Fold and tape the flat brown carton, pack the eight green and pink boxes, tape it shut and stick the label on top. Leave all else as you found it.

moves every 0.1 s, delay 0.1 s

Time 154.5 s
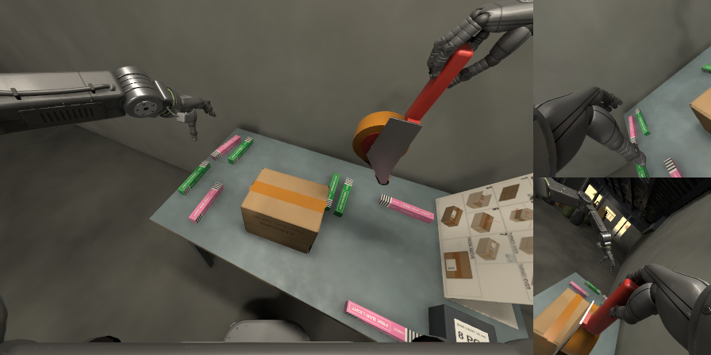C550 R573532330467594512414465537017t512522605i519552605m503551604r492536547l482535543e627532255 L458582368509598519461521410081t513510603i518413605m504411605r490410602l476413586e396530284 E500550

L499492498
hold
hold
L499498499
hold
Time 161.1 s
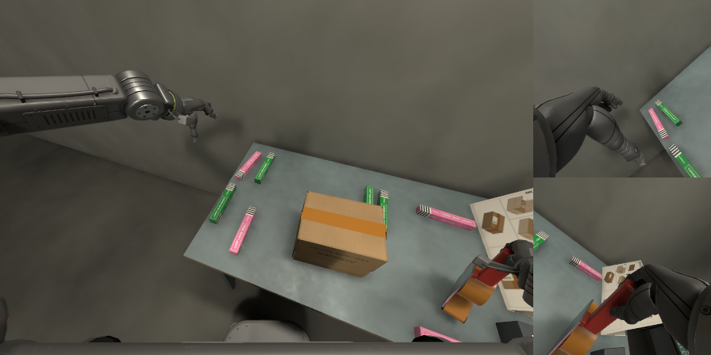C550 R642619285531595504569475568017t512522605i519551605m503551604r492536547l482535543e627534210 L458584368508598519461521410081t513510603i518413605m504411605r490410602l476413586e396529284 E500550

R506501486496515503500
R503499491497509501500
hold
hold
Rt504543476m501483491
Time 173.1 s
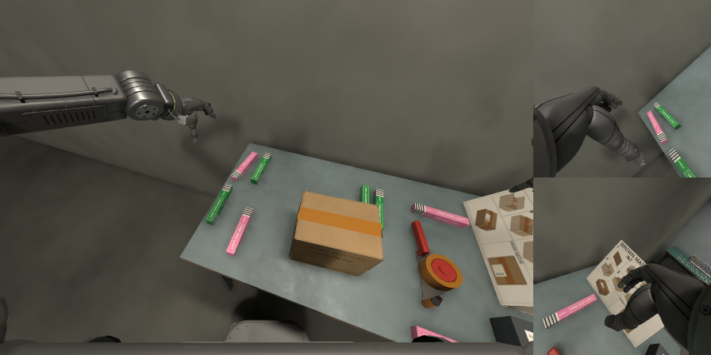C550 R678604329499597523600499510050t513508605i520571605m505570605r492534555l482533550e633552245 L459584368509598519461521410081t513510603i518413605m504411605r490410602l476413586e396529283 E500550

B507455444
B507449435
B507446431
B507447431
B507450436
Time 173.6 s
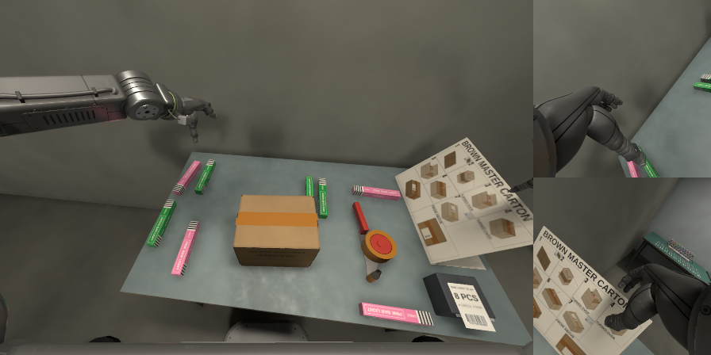C550 R677605328498597522600500510050t513508605i520571605m505570605r492534555l482533550e627552245 L458584368508598519461521410081t513510603i518413605m504411605r490410602l476413586e390529280 E500550

B506457444
B505466455
B504476469
B503488485
hold
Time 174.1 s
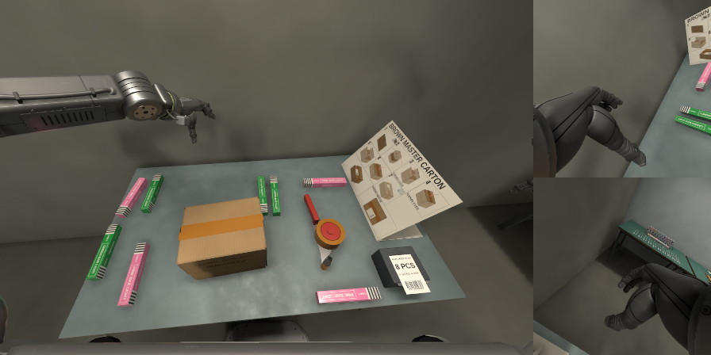C550 R676605329497597523599500510050t513508605i520571605m505570605r492534555l482533550e629552243 L457583368508598519461521410081t513510603i518413605m504411605r490410602l476413586e392529283 E500550

hold
hold
hold
hold
hold
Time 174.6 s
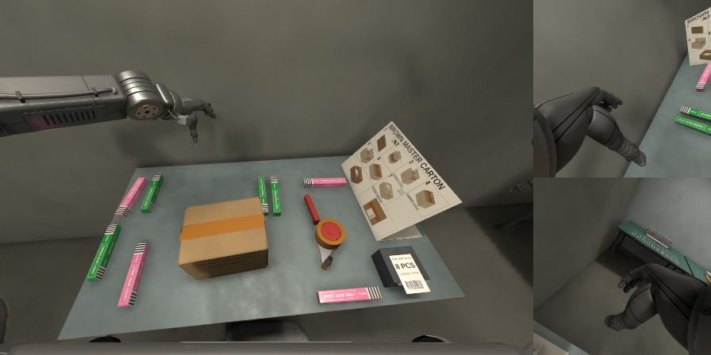C550 R677604329498597523600500510050t513508605i520571605m505570605r492534555l482533550e633552244 L459584368509598519461521410081t513510603i518413605m504411605r490410602l476413586e397529284 E500550

hold
hold
hold
hold
hold
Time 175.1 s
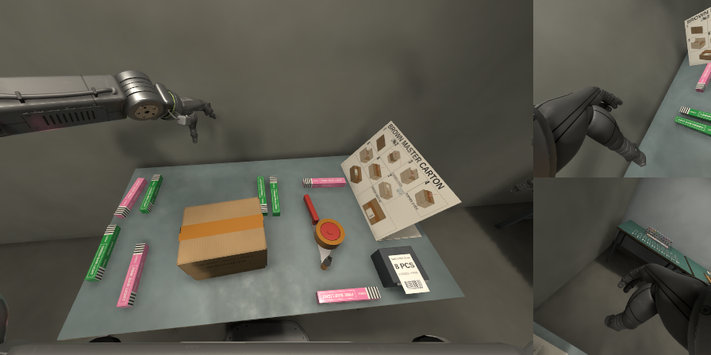C550 R677605329498597523600500510050t513508605i520571605m505570605r492534555l482533550e632552243 L458584368509598519461521410081t513510603i518413605m504411605r490410602l476413586e396529284 E500550

hold
hold
Rt500497500i500504500m500502500r500499502
Rt500491501i499510501m499507501r500497513l501498506
Rt500485500i498514500m499514501r498513537l500503526
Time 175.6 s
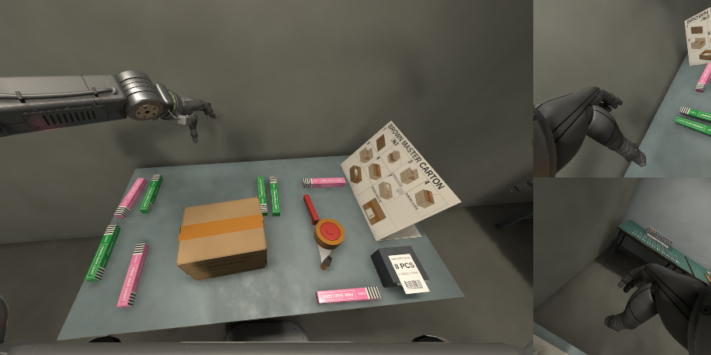C550 R677605329498597523600500510053t513506605i520573606m505572605r492533557l482533550e632552243 L458584368508598519461521410081t513510603i518413605m504411605r490410602l476413586e396529284 E500550

Rt500486498i498512499m498516500r497544544l497526539
Rt500491498i499508498m499512499r498556530l493551529
Rm499506499r500537509l494547510
Rr501517498l498527497
Rr500508498l500510496
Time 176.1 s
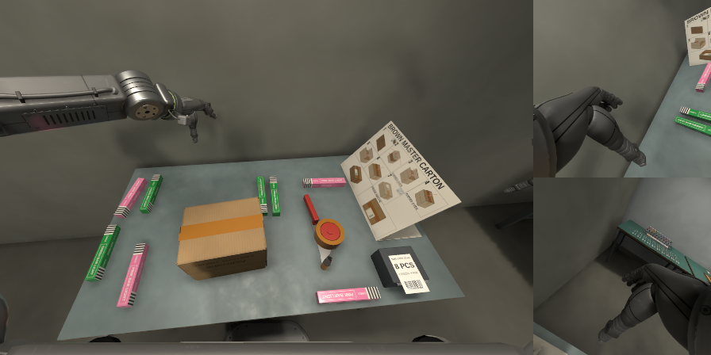C550 R677605329498597523600500510081t513490603i518589604m504589605r490583603l476580590e632552243 L458584368508598519461521410081t513510603i518413605m504411605r490410602l476413586e396529284 E500550

R496499499501499500500t500503501i500496501m500496500r500499499l501488503 L498501499t500497501i500503500m500504500r500504500l500503502
R487501498502497499500t500509501i500490501m500491500r500491500l501490504 L498506502501500499500t500491501i500509500m500510500r500510500l500508504
R475504497505494498500t500514501i500488501m500488500r500488500l500490502 L497513506502500498500t500489501i500510500m500513500r500512500l500510504
R459507497508490497500t500512500i500488500m500488500r500488500l500498499 L495520509503500498500t500488500i500508499m500512500r500512500l501510503
R447510496510486496500t500510500i500489500m500488500r500488500 L493527512504499497500t500490499i500509499m500512500r500512500l500509502
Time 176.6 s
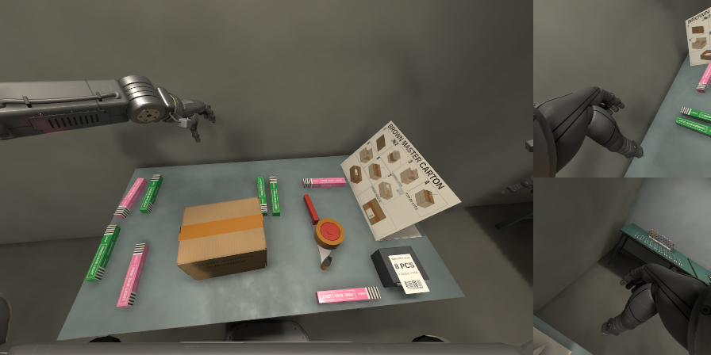C550 R672606329499597526599498514065t513501605i518578606m503579605r490577602l477570593e632551241 L458586370510597520461522411065t513500605i518424606m504422605r490421602l477423591e396530285 E500550

R439512496511484496500t500510500i500490500m500489500r500495500 L492532514505499496500t500489500i500510500m500510500r500511500l500507501
R435513496512483496500t500509500i500497500m500498500r500497500l499500499 L490537515505499495500i500504500m500502500r500506500
R433514496513483496500t500499500m500499500 L488541515506499494500t500499500m499500500r500501500l500501500
R433514496513482496500t500501500i500498500m500497500r500497500l500498500 L485544513507499494500t499500500i500501500m499500500r500501500l500502500
R433514496513482497500t501512498i499492499m500495499 L482546510508498493500t501484497i500510499m500506499
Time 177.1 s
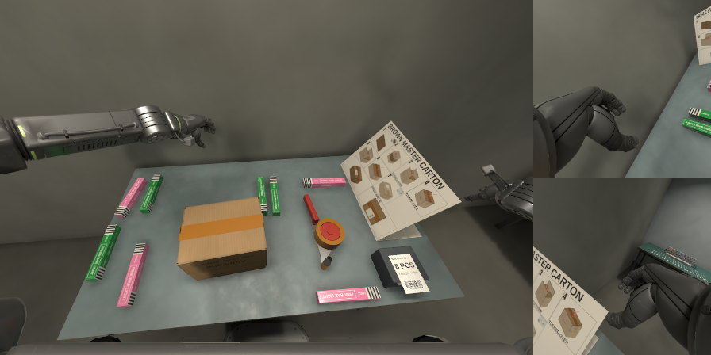C550 R646611328498591542592486536046t513511605i518568606m503569605r490568602l477569591e632547231 L455602377516595527464531412046t513489605i518431605m503431605r490432602l477431592e396541288 E500550

R434514496513482497500t500500499i500499500m500499500r500499500 L479546504508498493500t500497500i500503500m500503500l500501500
R434514496513483496500t500499500i500501500m500499500r500499500 L475545497508498492500
R434514496513483496500i500502500 L472541489508497492500
R435513496513483496500 L469535479509496491500
R435513496512482496500 L468529471508496491500
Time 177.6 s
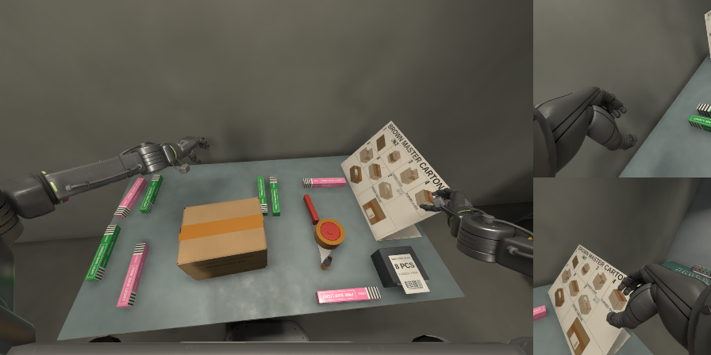C550 R617618327491582557579471554040t513513604i518566605m504566605r490566602l477568591e633549232 L446621377525589538471545415039t513486604i518435605m503434605r490433602l477432592e392564282 E500550

R436513496512482496500 L467522465508496492500t500501500
R436514497513482496500 L469516461508496493500
R436515497513483496500 L471512457508496493500
R436515497513483495500e492533533 L473508455507496493500
R437514497513483495500 L476505453507496493500
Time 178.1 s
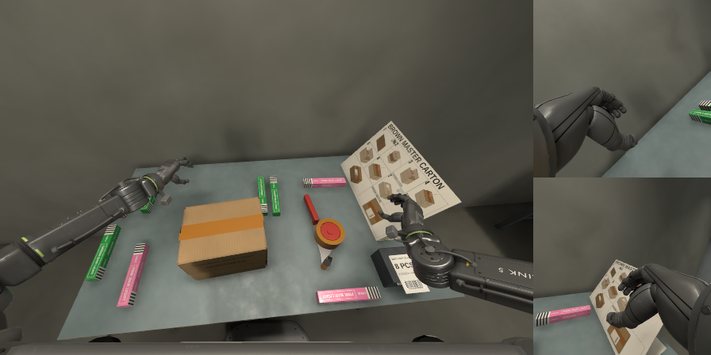C550 R589624326479571568560455566040t513513604i518565605m504565605r490566602l477568591e632559243 L433630362533580550482557420040t513487604i518435605m503434605r490433602l477432592e386585259 E500550

R437513497513483495500 L478503452507496493500
R437514497512483496500 L480502451507496493500
R436514497512483496500e480543520 L483501450508496493500
R437514497512483496500e478546512 L486501449509496493500
R438514497513483495500e476546509 L490502448510496493500
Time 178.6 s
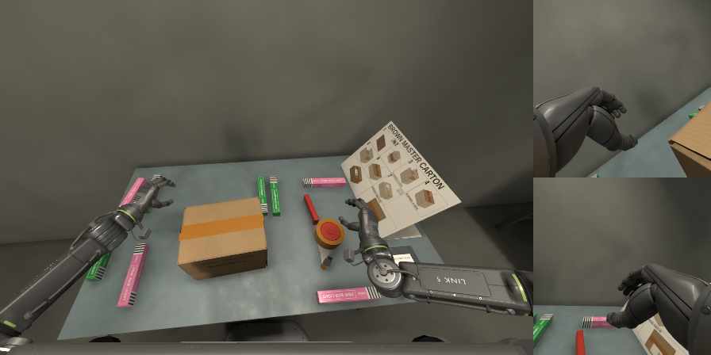C550 R560630326466559573539438568040t513513604i518565605m504565605r490566602l477568591e625576256 L424631341537571560493567426040t513487604i518435605m503434605r490433602l477432592e388595231 E500550

R439514497513483495500e473541513 L494505448511495493500
R438515498513483495500e470536518 L499509450512494492500
R438515498512483496500e468532521 L503512455513494492500
R438514498512483496500 L508514460513494492500
R440513498511483495500 L512516468512495493500
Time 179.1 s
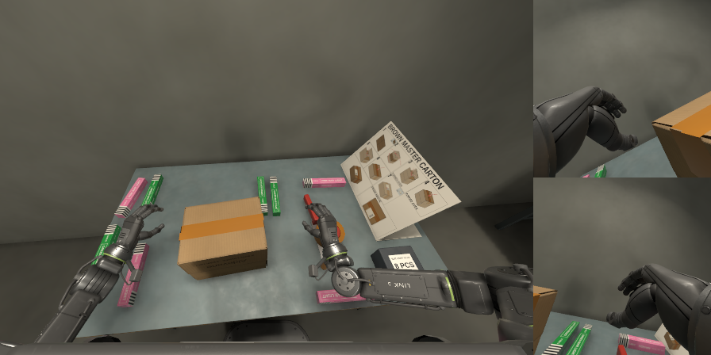C550 R532636325451548573517423562040t513513604i518565605m504565605r490566602l477568591e613594263 L422634321539556573505578438040t513487604i518435605m503434605r490433602l477432592e404604207 E500550

R445512498511485495500 L514517476511495494500e548520484
R456510499509488496500 L513515484509497495500e539517493
R469507499506491498500 L511512490507498496500e528513498
R483504499 Le514507500
hold
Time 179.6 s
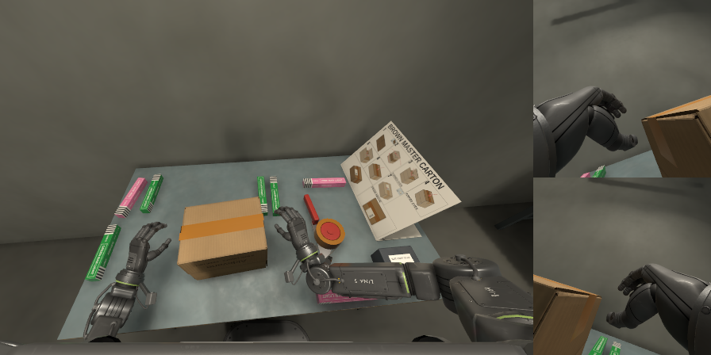C550 R511640325440541569502415552040t513513604i518565605m504565605r490566602l477568591e599603270 L427640312538542583515585450040t513487604i518435605m503434605r490433602l477432592e423612199 E500550

hold
hold
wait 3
R502499499 L500500500
hold
hold
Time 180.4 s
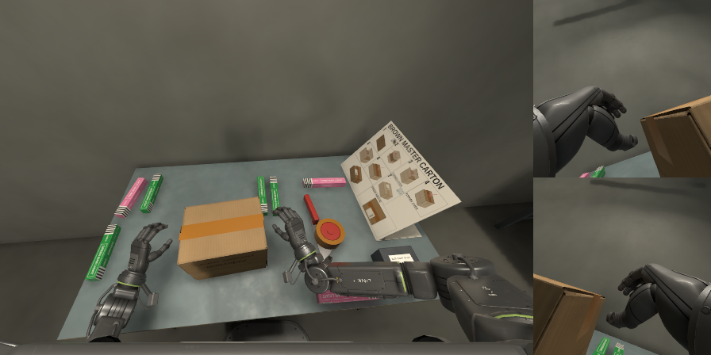C550 R510640325439541568501415552040t513513604i518565605m504565605r490566602l477568591e599603271 L427640312538541583515585450040t513487604i518435605m503434605r490433602l477432592e424613199 E500550

L501499500
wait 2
R500501500 L500500499
R500506499e500505502 L500506499e500506500
R500515499e500514502 L500515499e500515500
R500523499e500522501 L500523499e500523500
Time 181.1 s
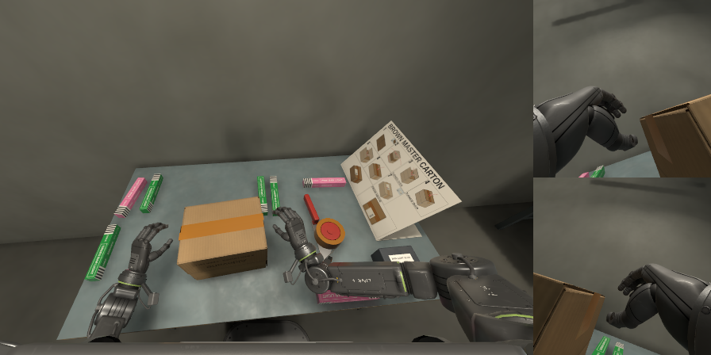C550 R510641325439541568501415552040t513513604i518565605m504565605r490566602l477568591e598603271 L427641312538541583515585450040t513487604i518435605m503434605r490433602l477432592e424613200 E500550

R500529499e499527500 L500528499e501527501
R501529499e499527499 L500529499e501527501
R501526499e500526499 L500526499e500526500
R500518499e503521500 L501518499e499522498
R500509499 Le499513498
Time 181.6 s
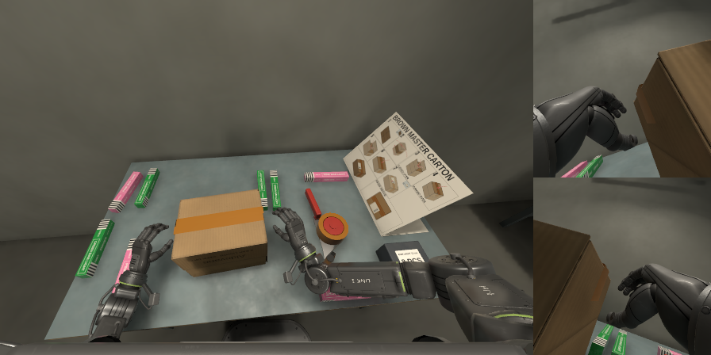C550 R511642325439541568501415552040t513513604i518565605m504565605r490566602l477568591e598602271 L427642312538541583515585450040t513487604i518435605m503434605r490433602l477432592e424613200 E500550

hold
hold
L500500499
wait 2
R494499501501498499500 L506500498501497500500
R488499503501496499500 L511500497501496500500
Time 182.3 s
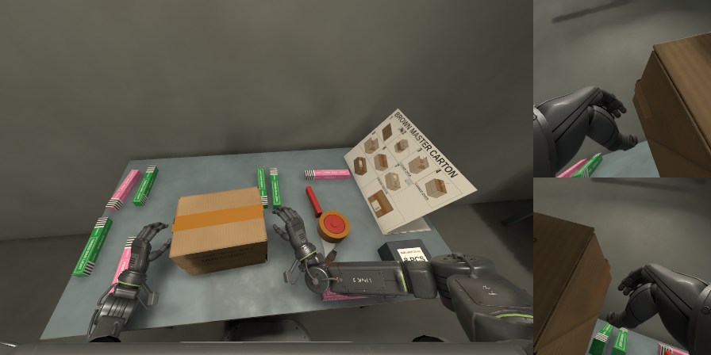C550 R510641325439541568501415552040t513513604i518565605m504565605r490566602l477568591e599603271 L427640312538541583516586451040t513487604i518435605m503434605r490433602l477432592e424613199 E500550

R484499502 L515500498
R484500499 L516499500500498500500
R485500497500499500500 L516499501
R487500497 L514499501
R491499497
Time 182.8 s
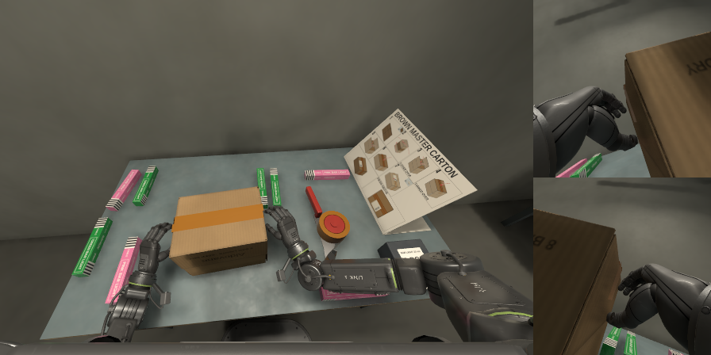C550 R504641325437541566498414551040t513513604i518565605m504565605r490566602l477568591e595605273 L434640312535541585518586452040t513487604i518435605m503434605r490433602l477432592e430615198 E500550

R496498498 L505499500
R497494498 L503495500
R498490499499500500500 L502490500499501499500
R498485500495500499500 L502485500495501499500t504500500
R498482500490500498500t502500500 L502483500491501498500i502499500
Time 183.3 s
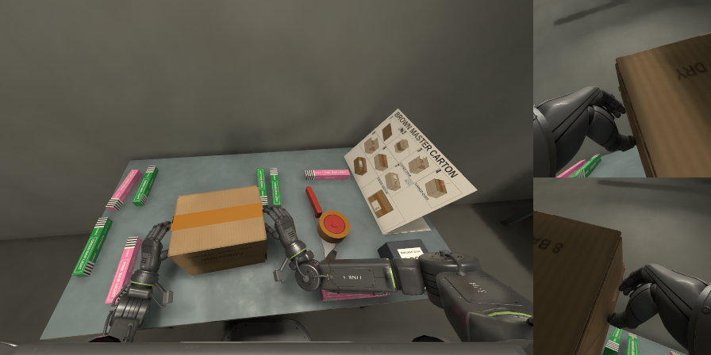C550 R502639325437541566499415552040t511513604i516566605m504565605r490566602l477568591e594605273 L435639313535541584518585451040t510487604i516435605m503434605r490433602l477432592e431615197 E500550

R498482500485500497500t503500500i502500500 L501482502486501497500t505500500
R498483500482500497500e512485506 L501483503482501497500
R497484500480500497500i503500501 L500484504480501497500i502499500
R496486501479500497500t504500500 L500486505479501496500t505500501
R496488501479500497500i503499501 L500488506479502496500i502499501
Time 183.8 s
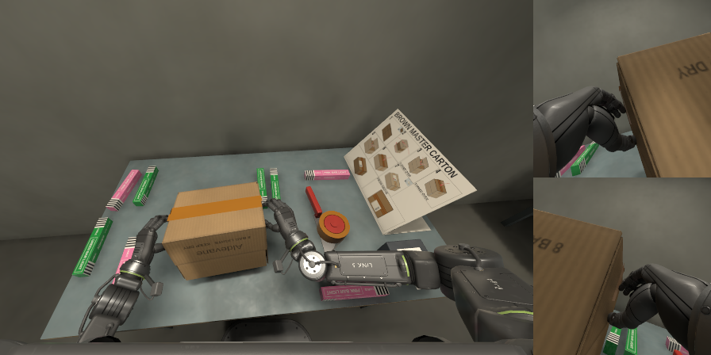C550 R502632326440559555496430571040t512513604i517566605m504565605r490566602l477568591e599600275 L434632314537559572521570432040t511487604i517435605m503434605r490433602l477432592e418608195 E500550

R496490501479500497500i503499500 L500490507479502496500t506500501
R496492501478501497500 L500493508479503496500
R495494502478501497500t503499501i503499500e497482521 L501495508478503496500t506501500i502499500
R495497502478501497500 L501497509478503497500
R495499502478501497500t504499501i503499500 L501499509478503497500t507501500
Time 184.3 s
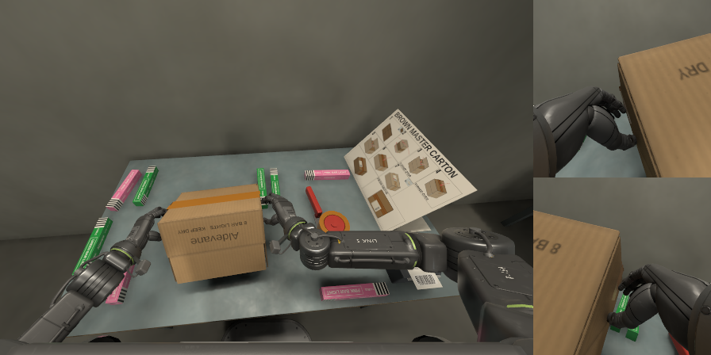C550 R502630327445576534496457590040t512513604i517566606m504565605r490566602l477568591e601593280 L433630316543576548522543412040t511487605i517435605m503434605r490433602l477432592e396595204 E500550

R495501501478501497500i503499500 L501501509478503497500t507501500
R495503501478501497500 L501503509478503497500i503499500
R495506501478501498500 L502506510478503497500
R495508501478501498500t505499500e490485518 L501508510478503498500t508501500
R495510501479501499500e489486517 L500510509478502498500i503499501
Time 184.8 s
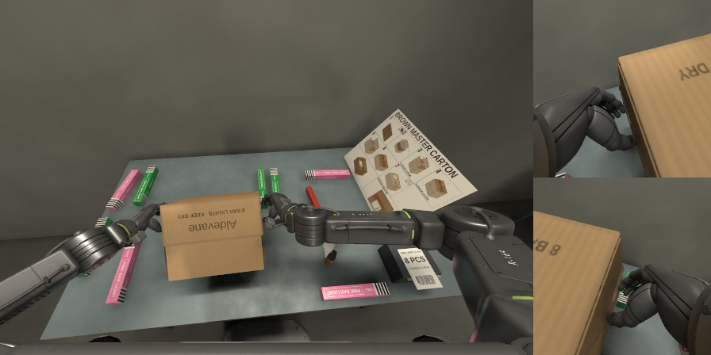C550 R502632328449586508498489599040t511513605i517566605m504565605r490566602l477568591e599586288 L433632320548585520519511403040t511487604i517434605m503434605r490433602l477432592e379577225 E500550

R494512502479501499500 L499511508478501499500
R495514502478501499500t505499500i504498500 L499513507478501498500t509502500
R496515502478501499500 L501515506478502498500
R497517501478500499500 L503517506478503497500
R497518501479500499500 L504518506479502497500
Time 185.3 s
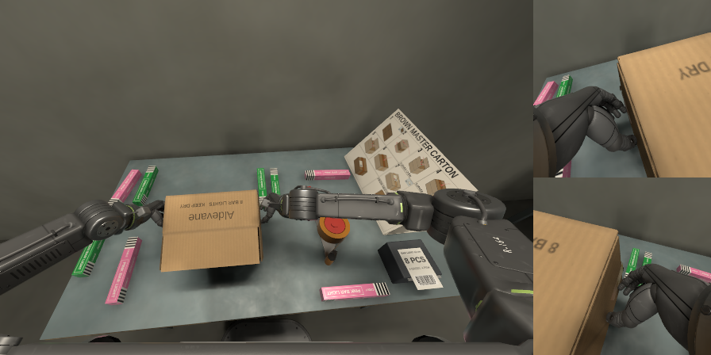C550 R501638328451585481501522598040t513513605i518566605m504565605r490566602l477568591e595581294 L431639323550586490517478404040t512487604i518435606m503434605r490433602l477432592e378573240 E500550

R497519501481500499500 L504518505480502498500t509501500
R497518501483500499500t503499499 L505518503482501498500t509501501
R497517500486500500500 L505518501486501499500i501498500
R497517499489500501500i502498500e487503505 L505518500489500499500
R497515498t503499500 L505516500
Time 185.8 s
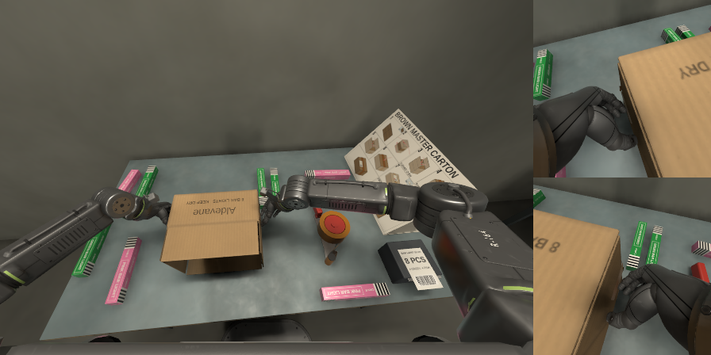C550 R501647328453578460503547588040t513513604i518566605m504565605r490566602l477568591e589581297 L431647324552579466515453413040t512487605i518435606m503434605r490433602l477432592e384585248 E500550

R498512498 L504512500
R502507498t503499501i502497500 L499507499i501498500
R507503498 L494503498
R511500499 L490501498
R513499499 L488500498501500500500t505500499i499501500
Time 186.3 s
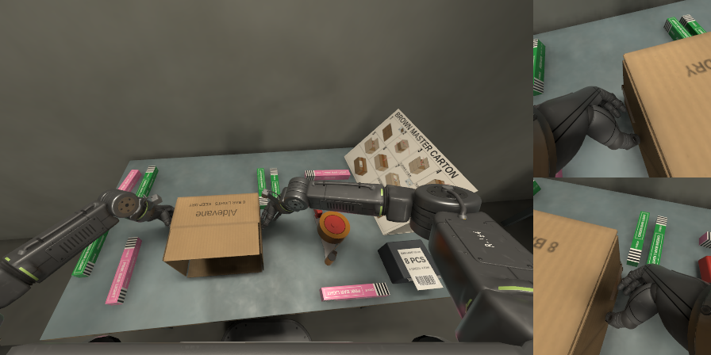C550 R502651328452576457502550586040t515512604i520564605m504565605r490566602l477568591e588582297 L430651324552577463514450415042t518488605i519433605m503434605r490433602l477432592e386588250 E500550

R510499499505500500500t498501500i498501500 L492499498505500500500t496499499
R506499498511500500500t497501500 L496499498511500501500t493499500
R503499497519500501500i498502500 L498498497519499502500t493499500
R501499495526500502500 L500498496526499502500
R501499495530500502500 L500498495531500502500t498500500
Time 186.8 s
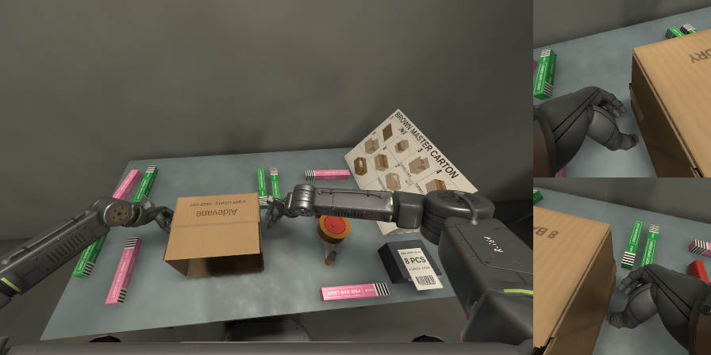C550 R505651328452582469502537593040t513513604i518565605m504565605r490566602l477568591e592583294 L427651323551582476515463408040t514487605i518434605m503434605r490433602l477432592e383585246 E500550

R500499494533500503500e511526475 L502499494533500502500
R501499495534500503500 L503499494534501502500
R500499495535500503500 L504499495534501501500
R501500495535500503500 L503499494534501501500
R501501495535500503500e499531467 L501500494534500502500
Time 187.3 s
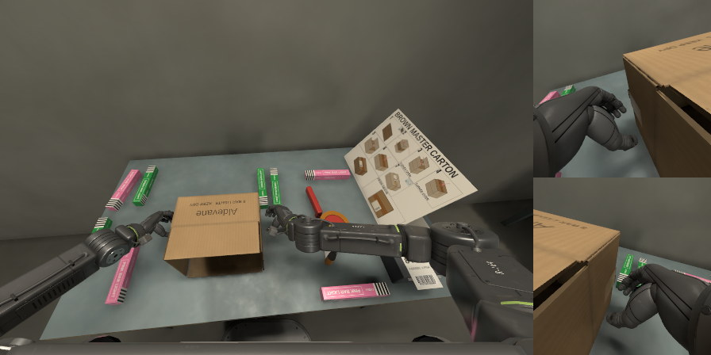C550 R505651328449585511501488599040t513513605i518566605m504565605r490566602l477568591e597594283 L427651324549585518514513402040t513487605i518434605m503434605r490433602l477432592e382584232 E500550

R501502495535501502500e496528469 L499502494534499502500
R501502495534501502500e492526472 L499503495534499502500
R501503495533500502500e489524476 L499504496533499502500
R500503495531500502500e488520482 L500504496532499502500
R500503495526499502500e487515489 L501503497526499502500
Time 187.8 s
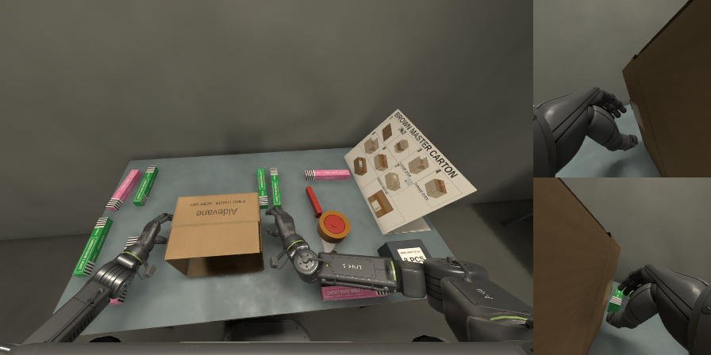C550 R505651328447568551502441580040t513513605i518566605m504565605r490566602l477568591e595606270 L427651323547567558513559421040t513487605i518434605m503434605r490433602l477432592e396601216 E500550

R499502496519499502500e488510495 L502502497519499501500
R495501498512500501500 L506500499511499501500
R490500498 L511500500
R488499498 L513499500
R488499498 L513499500
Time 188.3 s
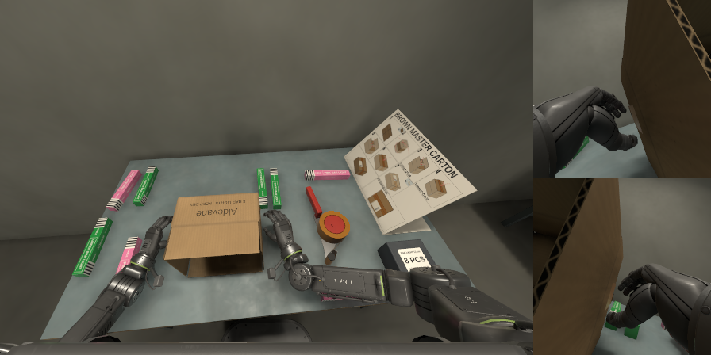C550 R502651328446553565503424565040t513513605i518566605m504565605r490566602l477568591e590611267 L429651323545553572513576436040t513487605i518434605m503434605r490433602l477432592e405609214 E500550

R492499499 L509499500
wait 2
Rt503500500 L503499499t501500500
Li502501500
Rt504499500i502500500
hold
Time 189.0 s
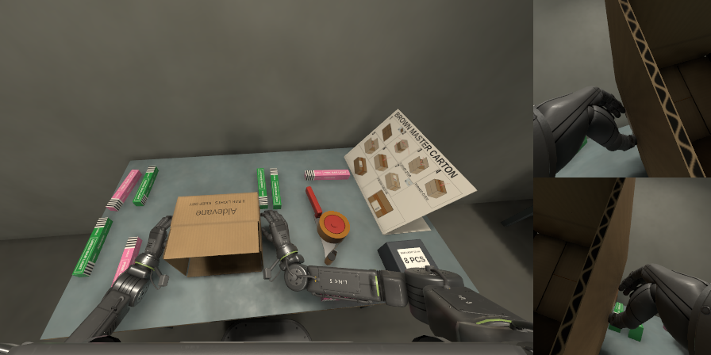C550 R500651328446553565504424565040t510513604i517566605m504565605r490566602l477568591e588612267 L431651323544553572513576436041t512487604i516434605m503434605r490433602l477432592e407610214 E500550

Rt505499500 Lt502500500
R498495499i502499500 L503495500500501500500i503502500
R498490499498499500500t506500501 L503490500499501500500
R498486499494499500500t506500501 L503486500495501500500
R498485500490500500500 L503485500490501499500i503502500
R498486500485500500500t506501500i502501501 L503487500485501499500t503500500
R498488500482500500500t507501500 L503488501482501499500i503502500
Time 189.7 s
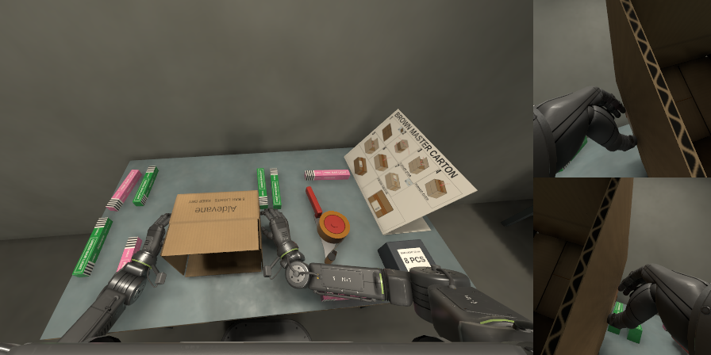C550 R500648328447557562503428569041t511512605i517564605m504565605r490566602l477568591e590611268 L431648323545557569513572432041t512487604i517434605m503434605r490433602l477432592e405608212 E500550

R497490498480500499500t507502500e508490511 L502490501480502499500i503502500
R497491498478500499500e506489514 L502491502479502499500
R496492497478501499500t507501500i502502500e503488515 L502493502478503499500t502499500
R496493496478501500500t508501500e501488515 L503494502478503499500
R496495496478501500500t508501500 L503496501478503499500
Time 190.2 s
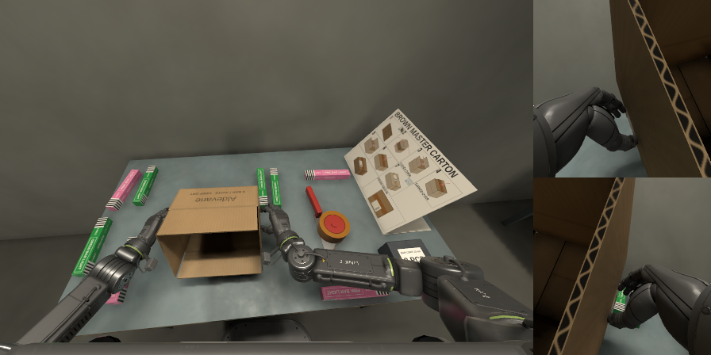C550 R500644327448574543504451587040t511513604i518565606m504565605r490566602l477568591e594606272 L431644324547574549514549414041t513488604i518434605m503434605r490433602l477432592e394599215 E500550

R496497496478501500500 L503497501478503499500i503503500
R496499496477501500500 L503499501478503499500
R495500495477501500500t509501500 L503500502478503500500
R495501495478502500500 L502502502477503500500
R495502495478502501500 L501503501477503500500i503504500
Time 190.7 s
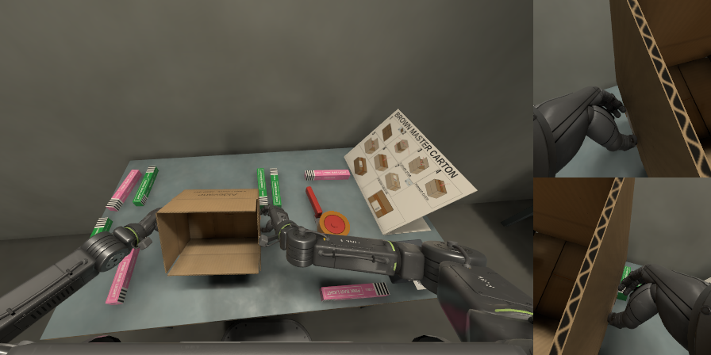C550 R500644325450585518507483598040t511513604i518566605m504565605r490566602l477568591e594602278 L431644324549584521511518402041t512487604i517433605m503434605r490433602l477432592e383585228 E500550

R495505495478502501500t510501500e493490517 L501505500478503500500
R495506496478501501500 L501506500478504500500
R496507496478502501500 L502507501478504500500t503500500
R496508496477502501500t510500500i501500500 L503508501478504500500i503505500
R497510497477502501500 L504510501478503500500
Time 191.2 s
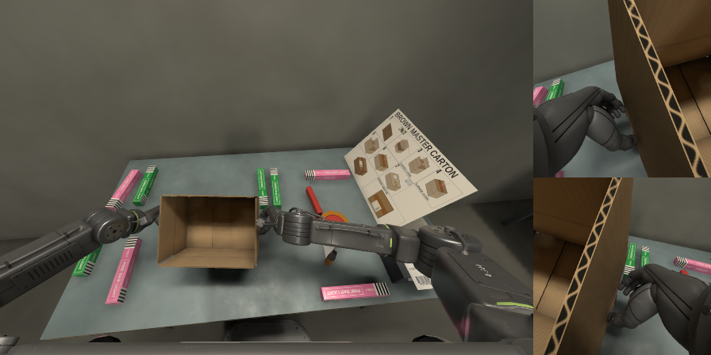C550 R499647323450586491510516598040t512513604i518566605m504565605r490566602l477568591e592598283 L430647324549587490508484402041t513487604i518433605m503434605r490433602l477432592e380579242 E500550

R497511497478501502500 L504512501478503500500
R497512498478501502500 L504513501478503500500
R497513498479502502500 L504513500478502500500t502499501
R497512499480502502500i500501500 L504513500480502500500i502505500
R497512500483501502500 L504513500482502500500
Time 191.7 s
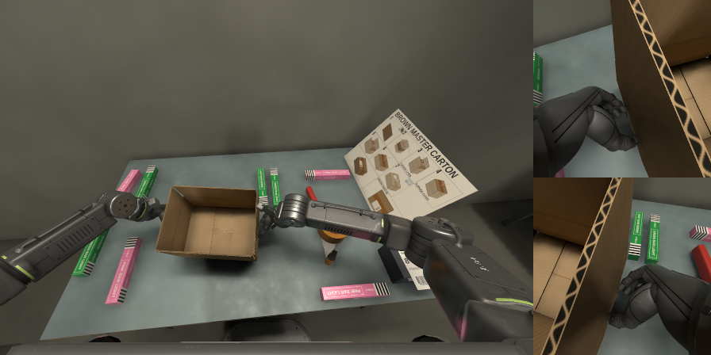C550 R499652321449578465512547587040t512513604i518566605m504565605r490566602l477568591e588596287 L429652325548579461506453412041t513487604i518434605m503434605r490433602l477432592e386587252 E500550

R497513500486501502500 L505514500486501500500
R497514500489500501500t511501500e488501506 L505514499489501500500t502500500
R497513499 L505513498493501500500
R498511499t511501501 L504511498
R503507498499501500500 L500507498
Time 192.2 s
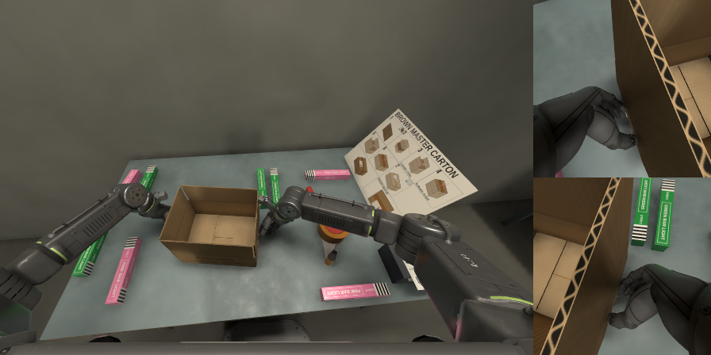C550 R499658321448569450511564576040t512513604i517566605m504565605r490566602l477568591e584597289 L429658325547569445505436423040t513487605i518434606m503434605r490433602l477432592e392592260 E500550

R508503498 L494503498t502500499
R514501498t510504500 L488500498i501505499
R517499498t506505499i500499500 L484499499t499500499
R518499498t496501499 L483499500t498501500i499498500
R515499498t491499500 L486499500i498496500
